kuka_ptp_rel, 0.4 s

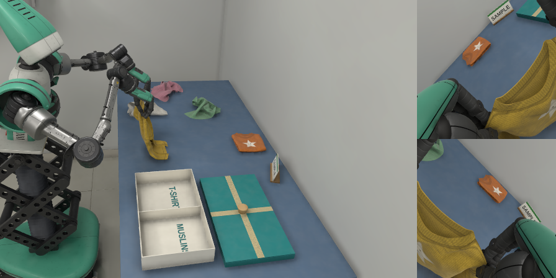R joints 68 34 -41 120 48 -105 45, 489 -93 244, 0 0 -100, 98 20 0, 0, tips 15 42 124, 22 53 126, 7 45 122, -13 47 122, -27 49 109. L joints 81 42 -56 119 59 -94 51, 490 85 240, -1 0 -100, -97 24 1, 0, tips 15 -40 125, 22 -51 126, 5 -48 126, -12 -47 122, -28 -49 109. Torso joints 231. Base. Camera 428 -1508 990, 21 83 -52, 98 -20 7

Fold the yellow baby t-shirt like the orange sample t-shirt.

R: PTP_REL {A1 4.38, A2 0.63, A3 -2.01, A4 -1.67, A5 2.39, A6 0.37, A7 1.43}
L: PTP_REL {A1 1.87, A2 -0.87, A3 0.87, A4 -1.94, A5 1.29, A6 -1.42, A7 -0.84}
